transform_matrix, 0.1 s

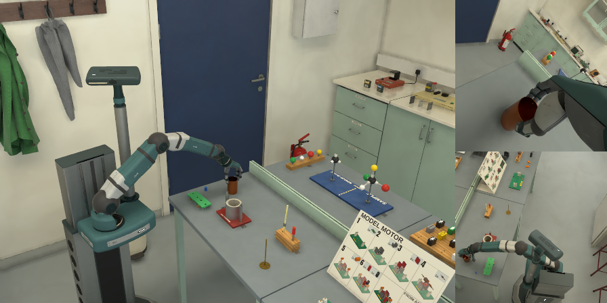R 84 711 82, 0 0 -100, 5 100 0, 51, tips 15 12 124, 24 78 125, 6 78 126. Base. Camera 1580 -633 1281, -67 59 -46, 65 76 1
matrix: -0.999 0.055 0.000 0.084 0.055 0.999 -0.001 0.711 0.000 -0.001 -1.000 0.082; gripper: 0.051; thumb: 0.015 0.012 0.124; index: 0.024 0.078 0.125; middle: 0.006 0.078 0.126
base: 0.000 0.000 0.000

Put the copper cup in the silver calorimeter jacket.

matrix: -0.999 0.054 -0.001 0.086 0.054 0.999 0.000 0.710 0.001 0.000 -1.000 0.093; gripper: 0.035; thumb: 0.016 0.026 0.122; index: 0.023 0.072 0.124; middle: 0.006 0.073 0.124
